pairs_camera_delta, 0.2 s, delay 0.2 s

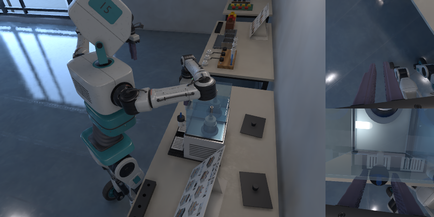R 146 -48 1357, 6 77 63, -39 60 -70, 50. L -194 -345 1560, 6 77 63, 65 45 -62, 16. Base. Camera 1809, -6 -77 -63

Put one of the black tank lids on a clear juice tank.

R: position x=-6 y=-20 z=-24 rotation rx=-0.2 ry=+1.0 rz=-0.1 grip=+6 | L: position x=+0 y=+0 z=+0 | base forward=+0 left=+0 turn_left=+0.0
